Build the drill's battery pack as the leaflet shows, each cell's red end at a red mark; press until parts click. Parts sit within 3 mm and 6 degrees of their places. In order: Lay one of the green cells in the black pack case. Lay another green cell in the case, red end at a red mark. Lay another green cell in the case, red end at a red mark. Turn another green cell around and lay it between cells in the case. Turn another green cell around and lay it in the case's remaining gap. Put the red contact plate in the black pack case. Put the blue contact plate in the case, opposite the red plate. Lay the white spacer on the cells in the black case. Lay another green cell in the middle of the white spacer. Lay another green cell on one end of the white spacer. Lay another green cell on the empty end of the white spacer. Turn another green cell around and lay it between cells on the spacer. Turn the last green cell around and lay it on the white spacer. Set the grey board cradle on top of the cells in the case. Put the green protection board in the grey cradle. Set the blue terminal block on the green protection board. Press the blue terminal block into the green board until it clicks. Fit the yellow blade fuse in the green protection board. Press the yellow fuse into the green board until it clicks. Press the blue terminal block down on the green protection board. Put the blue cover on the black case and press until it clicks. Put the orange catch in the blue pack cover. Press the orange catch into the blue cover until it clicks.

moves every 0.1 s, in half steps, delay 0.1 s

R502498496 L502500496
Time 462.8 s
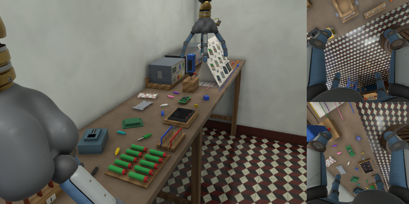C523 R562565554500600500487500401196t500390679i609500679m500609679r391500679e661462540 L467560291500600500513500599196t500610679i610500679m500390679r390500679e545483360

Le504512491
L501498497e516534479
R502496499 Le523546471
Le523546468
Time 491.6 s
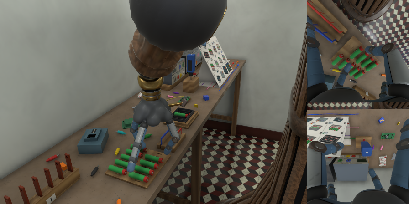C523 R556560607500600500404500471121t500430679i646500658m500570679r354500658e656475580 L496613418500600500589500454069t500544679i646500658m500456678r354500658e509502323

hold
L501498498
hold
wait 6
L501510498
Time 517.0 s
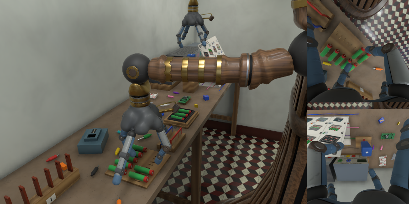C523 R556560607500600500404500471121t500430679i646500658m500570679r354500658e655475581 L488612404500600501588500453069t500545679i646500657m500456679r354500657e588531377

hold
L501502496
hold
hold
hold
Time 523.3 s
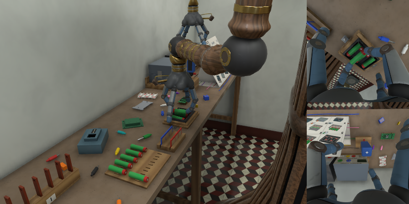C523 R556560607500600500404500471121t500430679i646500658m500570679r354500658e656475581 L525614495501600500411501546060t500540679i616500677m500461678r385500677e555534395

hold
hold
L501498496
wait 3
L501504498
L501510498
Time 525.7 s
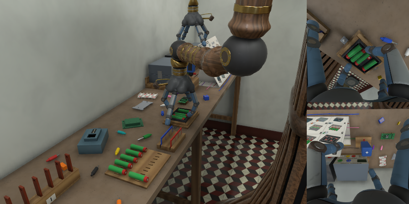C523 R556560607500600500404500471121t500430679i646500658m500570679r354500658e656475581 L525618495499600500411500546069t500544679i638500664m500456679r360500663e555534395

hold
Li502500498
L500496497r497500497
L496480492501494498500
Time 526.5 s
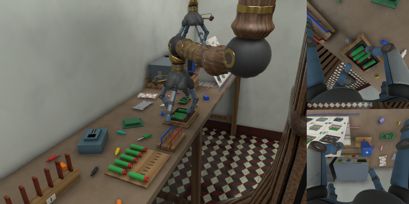C523 R556560607500600500404500471121t500430679i646500658m500570679r354500658e656475581 L522612490500600500406500534069t500544679i646500658m500456679r354500658e557535391

L461484403500422500500
L461492403498416499500
L463494404498412499500
L463496410497410500500
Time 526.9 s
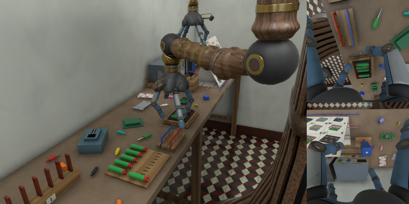C523 R556560607500600500404500471121t500430679i646500658m500570679r354500658e656475581 L514608469500600501403500477069t500544679i646500658m500456679r354500658e566535378

L466498412497410500500
L465498414499410502500e542494483
L466498415499410502500
L466498415500410500500
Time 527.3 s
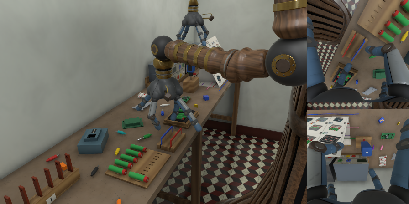C523 R556560607500600500404500471121t500430679i646500658m500570679r354500658e655475581 L506607450500600500440500420069t500544679i646500658m500456679r354500658e575533372

L466500415500410500500
L465502414500410500500
L465504411497412500500
L464502408497412500500
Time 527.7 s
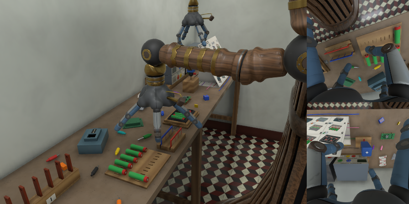C523 R556560607500600500404500471121t500430679i646500658m500570679r354500658e655475581 L498607432500600501507501400069t500544679i646500658m500456679r354500658e583532371

L463504404500414500500
L463506407500422500500
L465508414499434502500
L471510429499450502500
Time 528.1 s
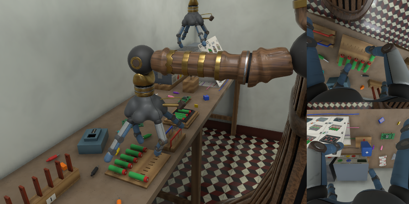C523 R556560607500600500404500471121t500430679i646500658m500570679r354500658e655475581 L490608411500600500566500425069t500544679i646500658m500456679r354500658e587531374

L478512442499462502500
L485512456500474500500
L490512468500484500500
L493510481497492500500
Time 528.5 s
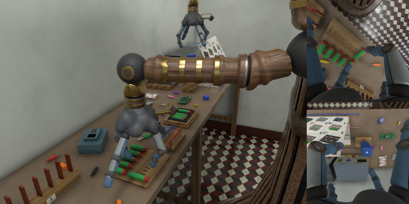C523 R556560607500600500404500471121t500430679i646500658m500570679r354500658e655475581 L485611399500600501586500449069t500544679i646500658m500456679r354500658e586532376

L496508489497496500500
L499504494500498500500
hold
L500500497
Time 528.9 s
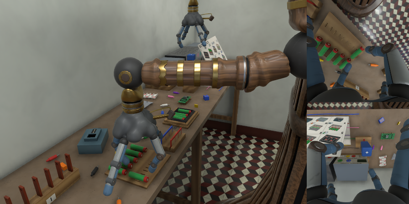C523 R556560607500600500404500471121t500430679i646500658m500570679r354500658e655475581 L484613396500600500589500453069t500544679i646500658m500456679r354500658e585532377

hold
hold
L500510497
L501522496
L503530497500498500500
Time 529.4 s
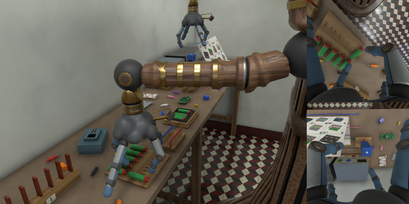C523 R556560607500600500404500471121t500430679i646500658m500570679r354500658e655475581 L484615396500600500588500453069t500544679i646500658m500456679r354500658e585532377

L503532497
L504526495
L507518495
L507512495
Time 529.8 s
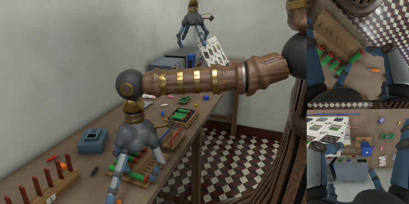C523 R556560607500600500404500471121t500430679i646500658m500570679r354500658e655475581 L484621395500600500589500454070t500544679i646500658m500455679r354500658e585532377

L505508497
hold
L500500497
Lt500497500m500502500
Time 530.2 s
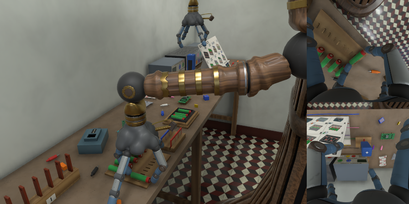C523 R556560607500600500404500471121t500430679i646500658m500570679r354500658e655475581 L485622395500600500589500454070t500544679i646500658m500455679r354500658e585532377

Lt500495500m500505500
Lt500495500
Lt500495500m500505500
Lt500499500m500501500
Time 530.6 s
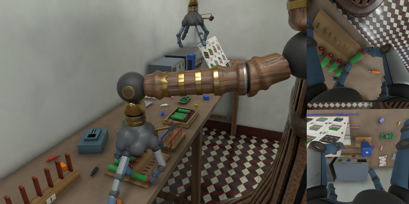C523 R556560607500600500404500471121t500430679i646500658m500570679r354500658e655475581 L485622395500600500589500454063t500540679i646500658m500458679r354500658e585532377

Lt500496498i498500502m500506498r502500502
Lt500493497i493500506m500511496r508500506
Lt500492497m500513495
Li492500506r508500506
Lt500492497i492500506r508500506
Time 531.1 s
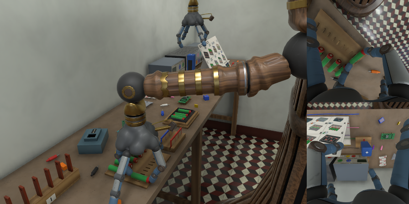C523 R556560607500600500404500471121t500430679i646500658m500570679r354500658e655475581 L485622395500600500589500454060t500539679i640500663m500460679r362500663e585532377

Li492500506r508500505
Li492500505r508500505
Li492500505r508500505
L501498498i492500505r508500505
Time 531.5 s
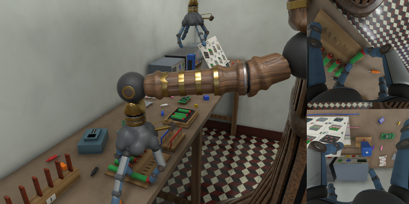C523 R556560607500600500404500471121t500430679i646500658m500570679r354500658e655475581 L485622395500600500589500454060t500539679i632500669m500460678r370500669e585532377

L501486498i492500505r508500504
L502472501502502501500i491500505r508500504
L512456520502516501500i494500503r507500504
L521446543500532500500
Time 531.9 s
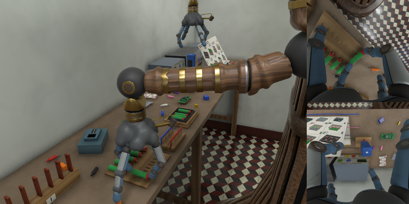C523 R556560607500600500404500471121t500430679i646500658m500570679r354500658e655475581 L485619396500600500589500454060t500539679i622500674m500460678r379500674e586532377

L532454568498548499500i497500501r504500502
L537472587500560500500
L537484593500568500500
L540490593500574500500
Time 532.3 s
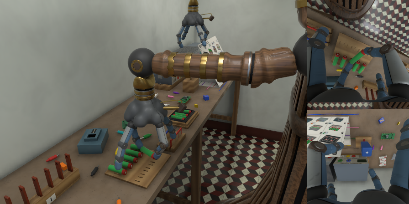C523 R556560607500600500404500471121t500430679i646500658m500570679r354500658e655475581 L492609413499600500563500422060t500539679i617500677m500460678r385500677e588531373

L540492593501582498500e481504492
L540494593501586498500e473506498
L538496592501588498500
L540498593501590498500
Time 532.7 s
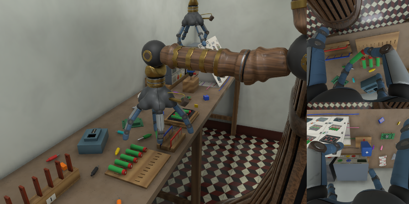C523 R556560607500600500404500471121t500430679i646500658m500570679r354500658e655475581 L501608434499600499504499400060t500539679i616500677m500460678r385500677e584531371

L538498592501592498500
L538498589500592500500
L538498589503590500500
L540498590503590500500
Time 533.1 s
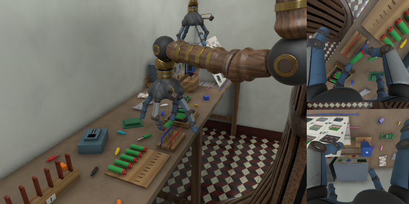C523 R556560607500600500404500471121t500430679i646500658m500570679r354500658e655475581 L509608454499600499437499422060t500539679i616500677m500460678r385500677e575533372

L538500592501590498500
L540502593501588498500
L540502593500582500500
L540504593500578500500
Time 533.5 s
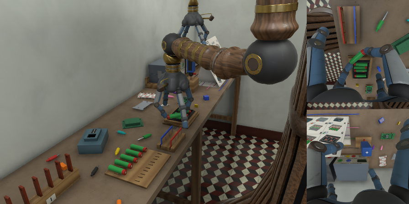C523 R556560607500600500404500471121t500430679i646500658m500570679r354500658e655475581 L518608475500600499402499479060t500539679i616500677m500460678r385500677e565535381

L538504589501570498500
L536506582504560498500
L529508568503546500500
L523510553503532500500
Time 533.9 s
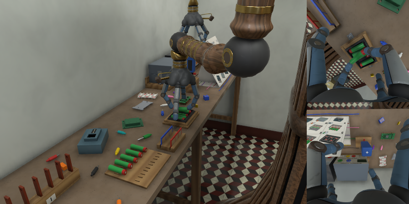C523 R556560607500600500404500471121t500430679i646500658m500570679r354500658e655475581 L526610495499600499405500530060t500539679i616500677m500460678r385500677e556534394

L518510538503522500500
L512510526501514498500
L507508514501508498500
L502506507503504500500
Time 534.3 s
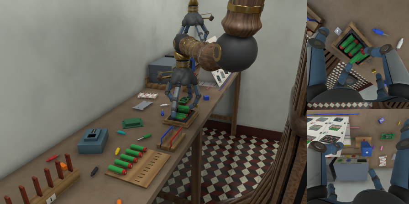C523 R556560607500600500404500471121t500430679i646500658m500570679r354500658e656475581 L529612503500600499410500544060t500539679i616500677m500460678r385500677e552533402

L502504501
L503500500
hold
hold
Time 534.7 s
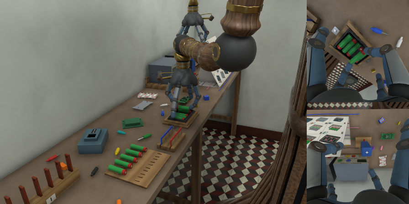C523 R556560607500600500404500471121t500430679i646500658m500570679r354500658e656475581 L529614504500600500411500546060t500539679i616500677m500460678r385500677e552533403

hold
L500504497500502500500
L503512497
L503516497
L503516497
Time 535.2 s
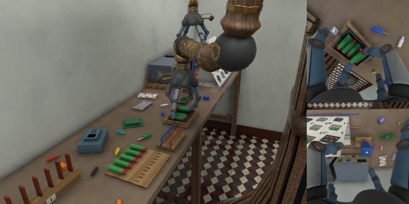C523 R556560607500600500404500471121t500430679i646500658m500570679r354500658e656475581 L530616504500600500412500547060t500539679i616500677m500460678r385500677e552533403

L500510497
L500506497t500494498i499500500m500509497
Lt500498499m500503499
Lt500501500i501500500m500499500
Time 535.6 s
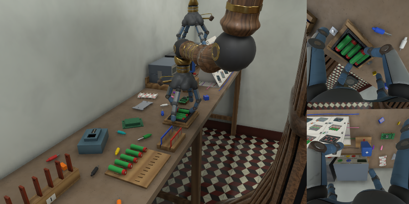C523 R556560607500600500404500471121t500430679i646500658m500570679r354500658e656475581 L530618504500600500411500547060t500539679i616500677m500460678r385500677e552533403

Lt500501500i501500500m500499500
Lt500502500m500498500
Lt500502500m500498500
Lt500504500i513500493m500497500r486500493
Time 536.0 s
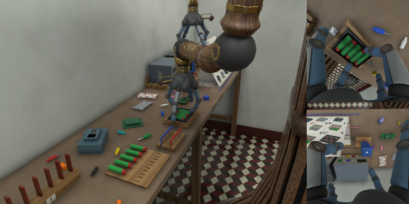C523 R556560607500600500404500471121t500430679i646500658m500570679r354500658e656475581 L530618504500600500411500547064t500541679i617500677m500458679r385500677e552533403

Li517500490r479500489
Li517500490r478500487
Li516500489r485500489
Li513500490r490500492
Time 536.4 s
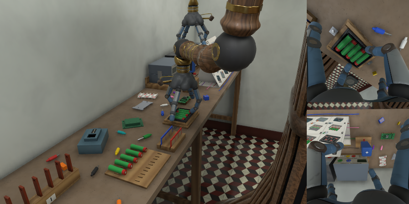C523 R556560607500600500404500471121t500430679i646500658m500570679r354500658e656475581 L530618504500600500411500547069t500545679i633500667m500456679r363500666e552533403

Li510500492r490500491
hold
Lr495500496
Li501500499
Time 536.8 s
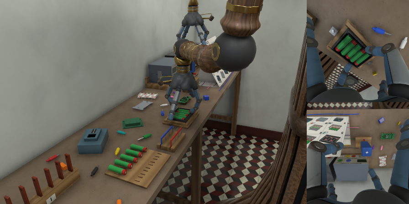C523 R556560607500600500404500471121t500430679i646500658m500570679r354500658e656475581 L530618504500600500411500547069t500545679i645500658m500456679r358500661e552533403

L501498498t500497500m500502500r496500497
L503486497t500492500m500508500
L501472493t500488500m500512500
L495458478t500488500m500512500
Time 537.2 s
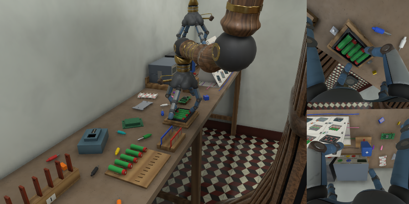C523 R556560607500600500404500471121t500430679i646500658m500570679r354500658e656475581 L530616504500600500411500547061t500540679i646500658m500460679r355500658e552533403

L490450458t500488500m500512500
L488458443t500488500m500512500
L485472430t500488500m500512500
L483484426t500494500m500507500
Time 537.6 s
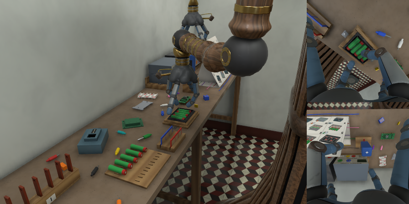C523 R556560607500600500404500471121t500430679i646500658m500570679r354500658e656475581 L528608497500600500411500547035t500526679i646500658m500472679r355500659e556534395

L482490425t500496498i498500502m500507497r501500500
L482494425t500498500i501500500m500503500r499500499
L484496425t500499499m500502499
L484498425t500497499i498500502m500505498r498500498
